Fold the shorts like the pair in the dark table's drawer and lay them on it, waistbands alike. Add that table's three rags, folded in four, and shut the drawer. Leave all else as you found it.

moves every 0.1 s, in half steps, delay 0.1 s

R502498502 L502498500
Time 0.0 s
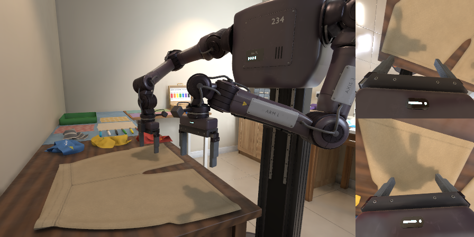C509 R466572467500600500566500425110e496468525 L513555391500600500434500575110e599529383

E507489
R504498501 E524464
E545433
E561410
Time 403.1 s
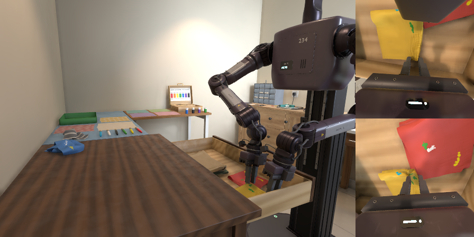C509 R578603449488598484591517538020e554500520 L589603424480598503591517538020e685529442

R523500512 L526500511
R525500513 L526498511e518490508
R524496510 L524496510e517490507
R522492509 L520494508e516492502
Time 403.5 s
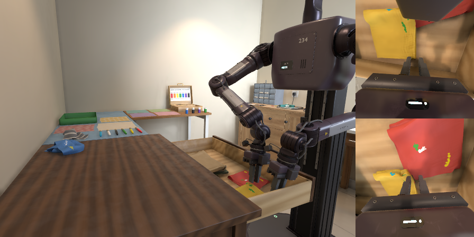C509 R583603451488598484591518538020e554501521 L593603426480598503591517538020e689526443

R517486507 L517486507e516494498
R509476504e494490500 L510476506e513496495
R497460503498500504500e488482504 L500460500498500504500e512498488
R488444504497500507500e485478509 L492446492497500507500e513498479
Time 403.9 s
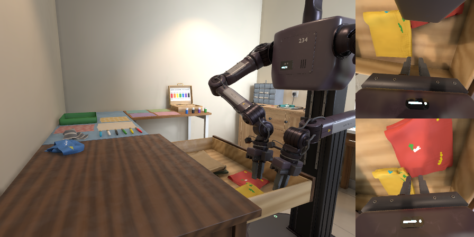C509 R584598452487598483591519538020e553499521 L595598426479598503591519538020e693525442

R476430505495500511500e483472515 L484432487495500511500e513500473
R464422502494500515500e480466516 L475422481494500515500e509502467
R457422504493500517500e481464514 L468420478493500517500e502506464
R456426501493500517500 L464426476493500517500e496508464
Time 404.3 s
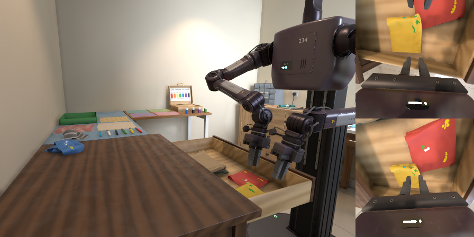C509 R577581452477595478588530537020e549492525 L590581422469595499588530537020e696525435

R461442499494500515500 L467440480494500515500e489508469
R468458498498500510500 L474456485496500509500e485508479
R483478499500500504500 L487478495498500504500e489506489
R496492498499500502500 L498494499e494502498
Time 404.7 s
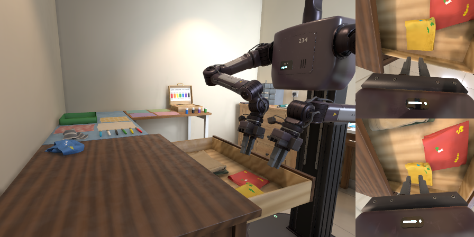C509 R570572452470592476586537536020e547487527 L584572419462592496586537536020e694527430

Le497502501
L502498501
hold
hold
R486492507499502502500 L493494495503498503500
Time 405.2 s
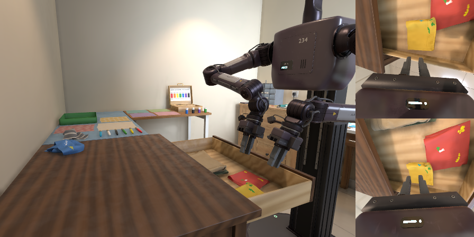C509 R570571452470592476585538536020e547487527 L584571419462592496586537536020e694527430

R474486511 L489492491507498505500
R481490509499500502500 L495494496e490498535
Le504500486
Le505502472
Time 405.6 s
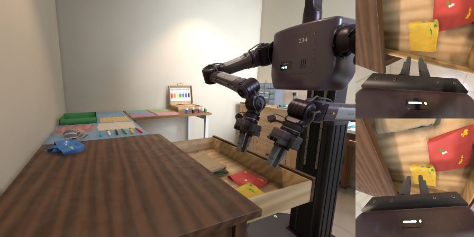C509 R566570454469592475585539535020e546485530 L582570418460592498585538538020e693526436

Le504502476
Le501502477
R500498500500500500503 L499498502500498500503
R481490509501500503500 L492492494506496502500e480504533
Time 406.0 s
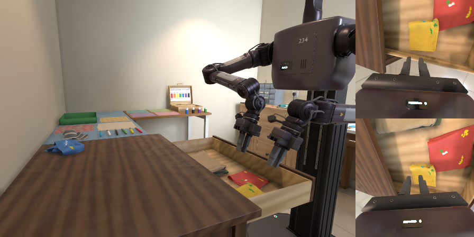C509 R566570453468592476585539535020e546485530 L582570418460592498584538538020e694527430

R456478518500502506500 L482486486513496505500e452502606
R461480516 L487488490511496505500e451500592
R483492510499500502500 Le477504525
R499498502 Le492508482
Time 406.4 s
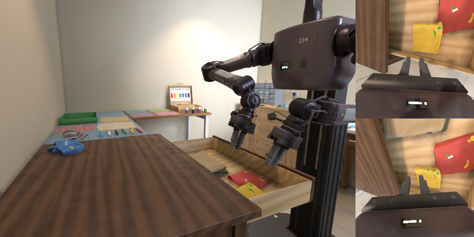C509 R559567456466591476584541534023e545482535 L579568416458591503582537543023e687527444

Le494510472
Le493508471
Le492508468
Le490510466
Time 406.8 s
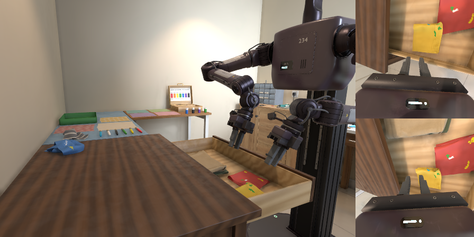C509 R559566456465591476584541535023e545482535 L580568415458591502582537543023e687529437

Le489510463
Le490508457
Le490506450
Le490504446
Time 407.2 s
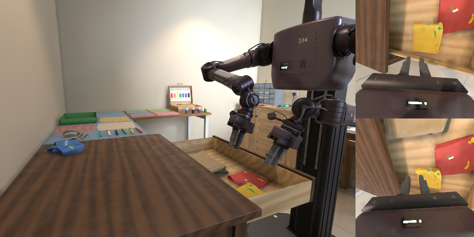C509 R559567456465591476584541535023e545482535 L580568415458591502582537543023e686530426

Le490500440
L500500500e492496432
Le490492424
Le490488420
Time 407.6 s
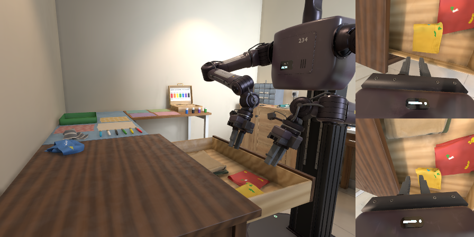C509 R559567456465591476584541535023e545481535 L579568415458591502582537543023e685529410

Le487482417
Le485476416
R489494506499502502500 L497496497504498502500e484476430
R459482515498502506500 L486486488513494505500e486490466
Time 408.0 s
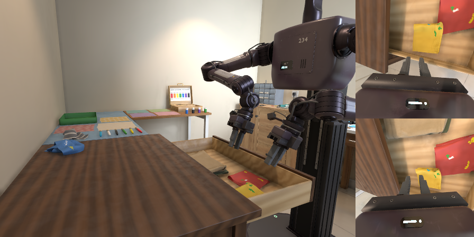C509 R559566456465591476584542535023e545481536 L579568415457590503582537543023e682524393

R434470524499502508503 L478478480518492508503
R425468529499502508500 L476476479520492508500
R425472529499502508504 L478476480520492510504
R425474529498502510500 L481476479520492510500
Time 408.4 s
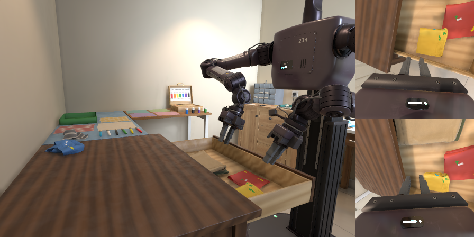C509 R544561461460588476582546533027e545475547 L574564411452587512577535553023e681524392

R428476528498502510500 L482476480520492508506
R428480528499504508500 L484476480520492508500
R426482528499504508504e510482532 L486476481520490510500
R426484526498502510500e509480530 L488476482520490510500
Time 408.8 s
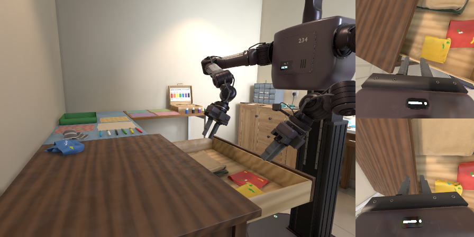C509 R527556467453585476580552530031e548470557 L570559406445581522571531563029e681524391

R428488528498502510500 L492476484522490509500
R428490528499502508500 L492474484524490510500
R428490526499502508500 L492474484523490512503
R428488526498502510500 L494476484523490512500
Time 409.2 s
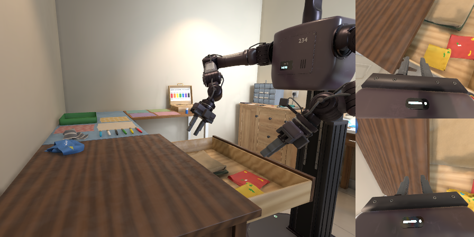C509 R510554473448582476577558529031e550468562 L568553402437571531563525573029e682524393

R428490528498502510503 L494476482524490510504e506498502
R430490527499502508500 L494474482524490510500e504498500
R428492526499504508500 L496474483523490512500
R428492526498504510500 L497474486523490512500
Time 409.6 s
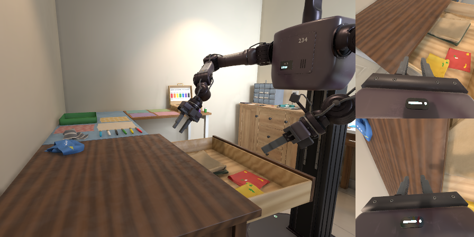C509 R494552479442578476573563527031e552467565 L566548398429559538556515582033e684524395

R432494528498502510504 L499474487522490509500
R437494526499502508500e496494494 L501476487520490508500
R443496522500502506500 L502480490520492508503
R457494515500502506500 L502484490517494507500
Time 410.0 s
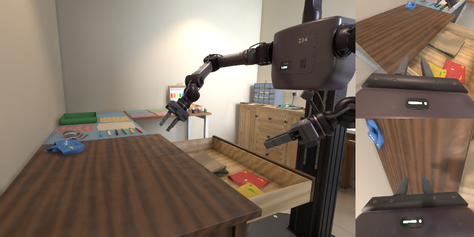C509 R477551485436573476569568524035e551466565 L566542395421546541548503588033e685525398

R474498511 L503490493509494504500
R489498506499500502500 L503494499503498503500
hold
L502498501500500500500
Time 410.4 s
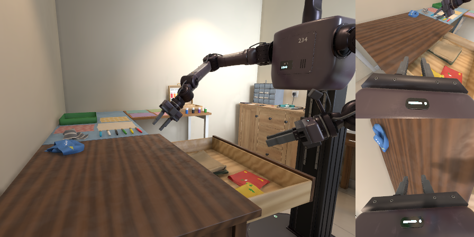C509 R473551487435572476568569524035e551467565 L566541394419542542546500589033e685526399

hold
hold
hold
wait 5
B500499500
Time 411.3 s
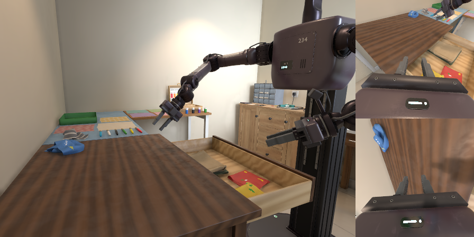C509 R473551487435572476568569524035e551467565 L566541394419542542546500589036e685526399

B502493502
L502500501 B506484505
B509475508
B512467511
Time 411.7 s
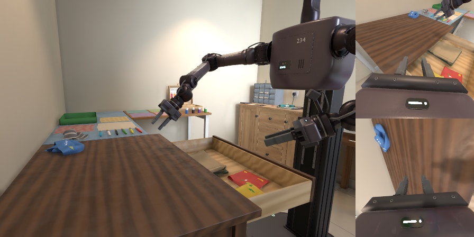C509 R469550489435572476567569525035e546467568 L563541397419542541545500589036e682526405

B515459513
B518453515
R502498501 B519448517
B521444518
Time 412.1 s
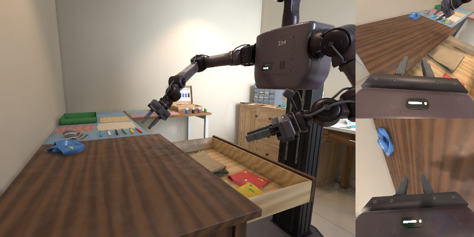C509 R453551496436572473566569528035e527467579 L552541409417542537540500591036e671526422

B522440519
B523438520
B523438521
B523439520
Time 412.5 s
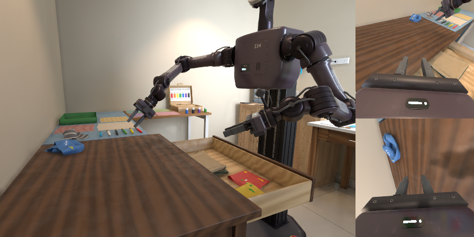C509 R433551505438572468564569532035e501467592 L536541424415542531535500594036e654526444

B522441519
B521444518
B519448517
B517454515
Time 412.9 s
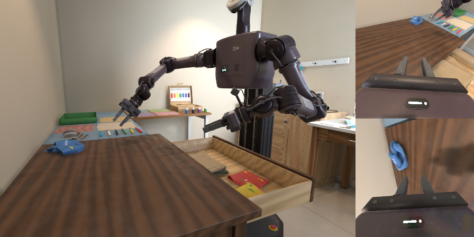C509 R411551513440572465562569536035e476467602 L519541438413542526529500596036e638526464

B514461513
R506496499 B512468510
B509476508
B505485505
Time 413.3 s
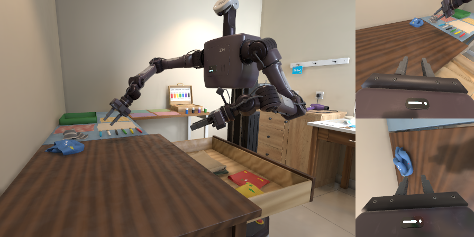C509 R401551516441572463561569538035e461467608 L511541444413542523526500597036e628526475

hold
hold
hold
hold
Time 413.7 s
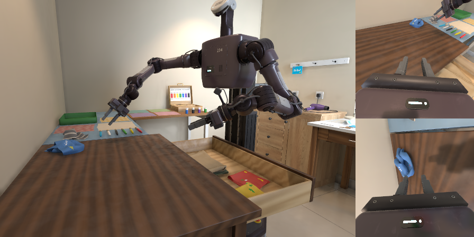C509 R401550515441572463561569538035e460467609 L512541444412542523526500597036e627526476

hold
hold
hold
hold
